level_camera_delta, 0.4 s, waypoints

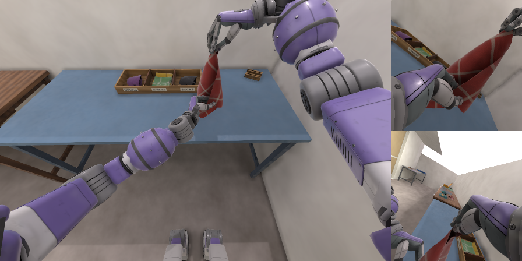R 59 199 486, -48 88 -4, -86 -47 19, 0, tips 11 42 124, 22 48 125, 4 51 127, -12 47 122. L 69 396 444, 84 28 46, 48 0 -88, 7, tips 15 -35 124, 21 -57 125, 4 -57 125, -13 -56 122. Base. Head 0 54. Camera 600, 0 81 59, 100 0 0

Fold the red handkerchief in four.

R500500500t506521491i497489495m501491495 L498500501500500500493t500494500i500508500m500508500r500509499 B500500500 E500500
